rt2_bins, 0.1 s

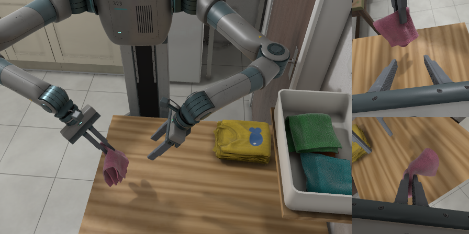R 636 -58 192, 14 57 -81, 67 -66 -34, 9. L 632 98 209, -4 -57 -82, -100 7 0, 72. Base. Camera 1388 198 1184, -68 -2 -74, -2 100 -1

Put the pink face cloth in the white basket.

0 127 131 128 120 126 137 245 128 126 129 127 128 128 112 128 128 128
